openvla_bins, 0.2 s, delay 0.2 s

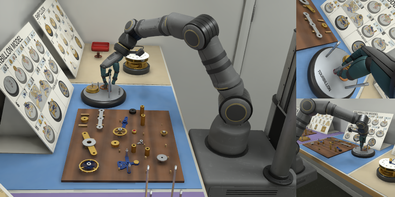R -144 -62 1277, -3 91 41, -91 15 -39, 6, tips 13 27 105, 13 54 106, 6 37 57. Base. Camera 1477, 6 -88 -47

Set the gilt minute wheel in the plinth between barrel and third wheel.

128 142 94 129 120 124 68 128 128 128 128 127 128 128 128 130 128 128 128
